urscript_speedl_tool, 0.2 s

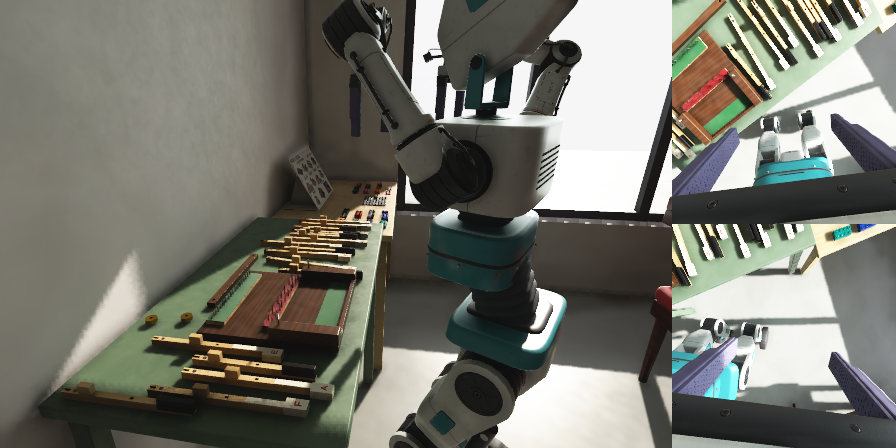R 359 98 1210, -1 100 0, 64 0 77, 128. L 94 99 1016, 0 100 0, 64 0 77, 128. Base. Camera 525, 0 34 94, 100 1 0

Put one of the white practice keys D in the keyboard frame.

speedl(in_tool([0.005, -0.001, 0.000, 0.00, 0.00, 0.00]), a=5) # right
rq_move(0) # right
speedl(in_tool([0.001, -0.003, 0.000, 0.00, 0.00, 0.00]), a=5) # left
rq_move(0) # left
set_base([0.149, 0.008, 0.42])
